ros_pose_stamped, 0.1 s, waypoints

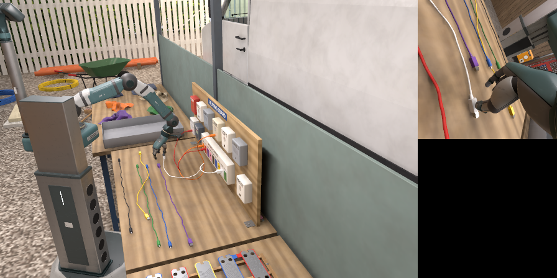R 320 -369 28, 19 13 -97, -80 60 -7, 27, tips 14 18 125, 15 75 125, 6 43 74. Base. Camera -1451 -1124 964, 89 22 -40, 22 -97 -4
pose: {position: {x: 0.3204, y: -0.3692, z: 0.0283}, orientation: {x: -0.448, y: 0.886, z: 0.017, w: 0.115}}
gripper: {position: 0.0267}
thumb: {thumb_x: 0.0140, thumb_y: 0.0176, thumb_z: 0.1245}
index: {index_x: 0.0154, index_y: 0.0753, index_z: 0.1252}
middle: {middle_x: 0.0064, middle_y: 0.0433, middle_z: 0.0740}
base: {forward: 0.0000, left: 0.0000, turn_left: 0.000}

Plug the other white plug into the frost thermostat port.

pose: {position: {x: 0.3181, y: -0.3594, z: 0.0263}, orientation: {x: -0.441, y: 0.889, z: 0.020, w: 0.118}}
gripper: {position: 0.0268}
thumb: {thumb_x: 0.0163, thumb_y: 0.0188, thumb_z: 0.1241}
index: {index_x: 0.0147, index_y: 0.0769, index_z: 0.1263}
middle: {middle_x: 0.0064, middle_y: 0.0433, middle_z: 0.0739}
base: {forward: 0.0001, left: 0.0000, turn_left: 0.001}
